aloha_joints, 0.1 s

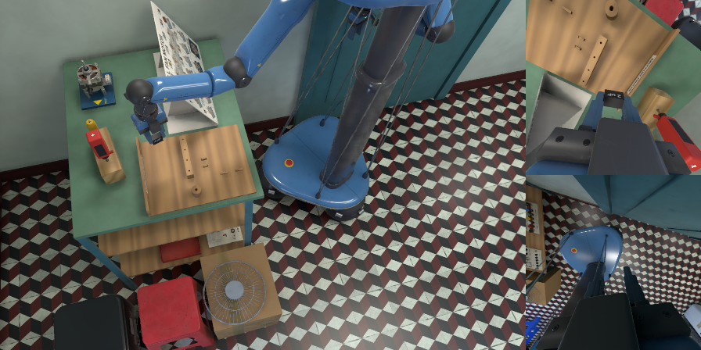R joints 0 -47 137 0 -89 0, 156 -215 76, 0 0 -100, -1 -100 0, 37. L joints 80 34 78 0 -112 94, 176 746 194, 0 0 -100, 11 99 -1, 35. Torso joints 769. Base. Camera -583 994 1356, 33 -32 -89, -65 -76 4
[1.392, 0.588, 1.369, -0.003, -1.962, 1.634, 0.37, 0.003, -0.829, 2.384, 0.002, -1.551, 0.003, 0.39, 0.769, 0.000, 0.000, 0.000]

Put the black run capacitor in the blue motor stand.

[1.364, 0.705, 1.239, 0.000, -1.947, 1.716, 0.00, 0.003, -0.829, 2.384, 0.002, -1.551, 0.002, 0.39, 0.769, 0.000, 0.000, 0.000]
